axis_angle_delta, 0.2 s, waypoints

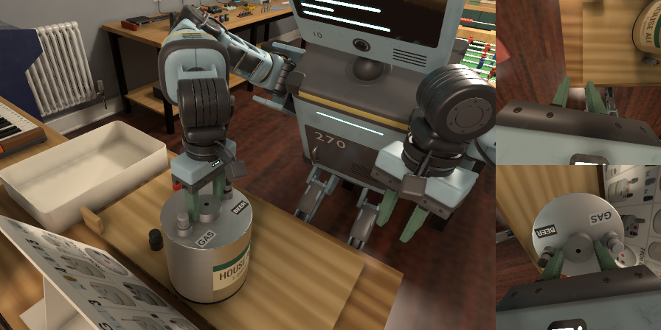R 573 -120 1015, 0 -1 -100, 100 -4 0, 55. L 476 184 1076, 0 0 -100, -27 -96 -1, 30. Base. Camera 889 169 1432, -67 -43 -61, -57 82 5

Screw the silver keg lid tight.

right rotation: 0.00 -0.01 -1.00 0.5; gripper: 7.0
left position: 0.0 0.1 0.0
base: 0.0 0.0 0.0
